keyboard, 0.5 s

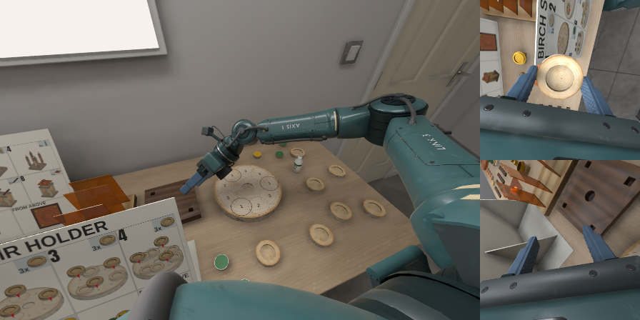R -132 386 328, -71 65 -27, 20 56 81, 70. L -498 200 11, 15 98 9, 25 5 -97, 69. Base. Head -21 42. Camera 541, 0 66 75, 100 0 0

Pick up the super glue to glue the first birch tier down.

R> d47 f22 w53 i8 e16 j21 L> x14
